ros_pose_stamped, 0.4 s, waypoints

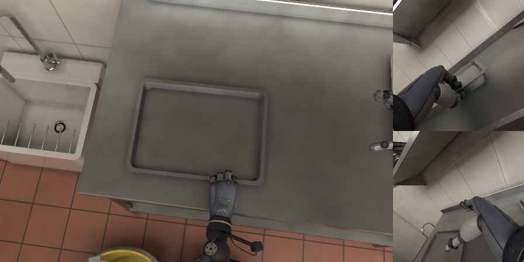R 588 -217 1185, 11 95 -30, 99 -9 10, 96, tips 15 -12 123, 21 106 124, 4 106 125, -13 107 122, -28 104 102. L 483 61 874, 65 -2 -76, -76 3 -65, 1, tips 16 -35 124, 21 -50 125, 4 -51 124, -13 -50 122, -28 -50 109. Camera 274 135 1916, 31 4 -95, 13 -99 0
right_pose: {position: {x: 0.5880, y: -0.2175, z: 1.1850}, orientation: {x: -0.575, y: -0.565, z: -0.462, w: 0.371}}
right_gripper: {position: 0.0960}
right_thumb: {thumb_x: 0.0149, thumb_y: -0.0120, thumb_z: 0.1231}
right_index: {index_x: 0.0211, index_y: 0.1056, index_z: 0.1242}
right_middle: {middle_x: 0.0039, middle_y: 0.1063, middle_z: 0.1253}
right_ring: {ring_x: -0.0125, ring_y: 0.1067, ring_z: 0.1216}
right_little: {little_x: -0.0281, little_y: 0.1043, little_z: 0.1022}
left_pose: {position: {x: 0.4833, y: 0.0611, z: 0.8742}, orientation: {x: -0.650, y: 0.676, z: -0.247, w: 0.244}}
left_gripper: {position: 0.0007}
left_thumb: {thumb_x: 0.0155, thumb_y: -0.0348, thumb_z: 0.1235}
left_index: {index_x: 0.0212, index_y: -0.0503, index_z: 0.1252}
left_middle: {middle_x: 0.0044, middle_y: -0.0506, middle_z: 0.1239}
left_ring: {ring_x: -0.0133, ring_y: -0.0496, ring_z: 0.1224}
left_little: {little_x: -0.0278, little_y: -0.0501, little_z: 0.1087}

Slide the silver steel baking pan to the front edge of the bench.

right_pose: {position: {x: 0.5879, y: -0.2175, z: 1.1850}, orientation: {x: -0.575, y: -0.565, z: -0.462, w: 0.370}}
left_pose: {position: {x: 0.4208, y: 0.0157, z: 0.8742}, orientation: {x: -0.649, y: 0.676, z: -0.251, w: 0.243}}
left_gripper: {position: 0.0000}
left_thumb: {thumb_x: 0.0193, thumb_y: -0.0679, thumb_z: 0.1071}
left_index: {index_x: 0.0196, index_y: -0.0323, index_z: 0.1157}
left_middle: {middle_x: 0.0048, middle_y: -0.0439, middle_z: 0.1200}
left_ring: {ring_x: -0.0109, ring_y: -0.0400, ring_z: 0.1176}
left_little: {little_x: -0.0272, little_y: -0.0487, little_z: 0.1085}
